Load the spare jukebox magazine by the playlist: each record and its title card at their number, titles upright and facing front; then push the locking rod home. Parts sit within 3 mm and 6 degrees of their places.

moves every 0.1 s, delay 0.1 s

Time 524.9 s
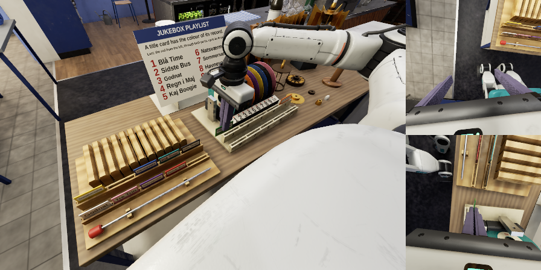C548 R514605346499600499446501584002e590540330 L411567222500600500567500574128e385525157 E459549

R540499532
R540499532501499500500
R540498531
R540498531
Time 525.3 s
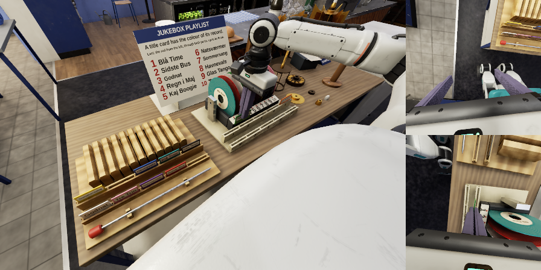C548 R535605362499600499445500583002e599540323 L411567222500600500567500574128e385525157 E459549

R540499532500499499500
R540499532
R540499532501499499500
R540499532
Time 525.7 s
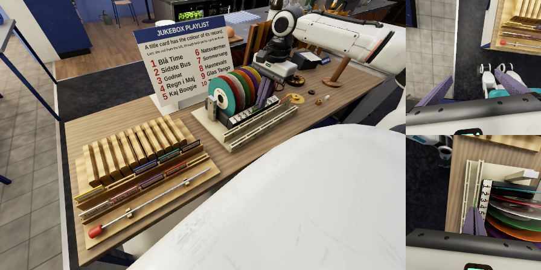C548 R552604377499600499444501583002e602540320 L411567222500600500567500574128e385525157 E459549

R539499531
R533502526501499500500
R525508521
R516515513
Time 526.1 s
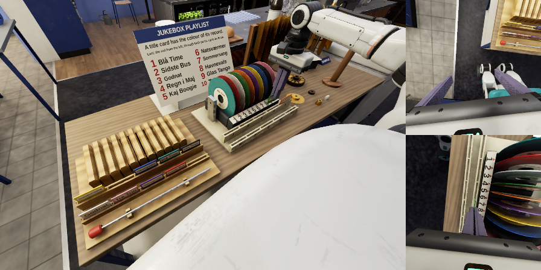C548 R569604390499600499443500582002e600540322 L411567222500600500567500574128e385525157 E459549

R507521507
R502521503
R500518501
R500510499
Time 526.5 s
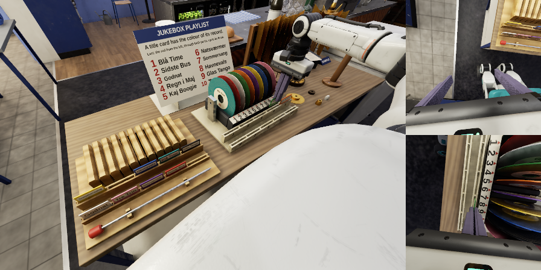C548 R574612394500600500442500582002e599541323 L411567222500600500567500574128e385525157 E459549

hold
R500500500
hold
R499501500
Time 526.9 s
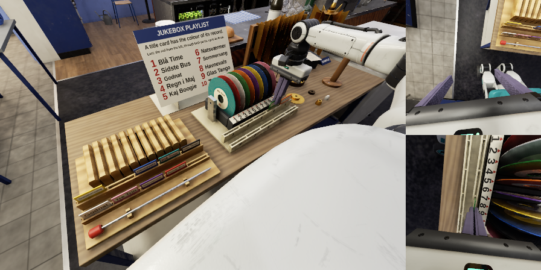C548 R574615393500600500442500582002e599541323 L411567222500600500567500574128e385525157 E459549

R499503500
R499506500499500499500
R499507501
R500506501500500500500
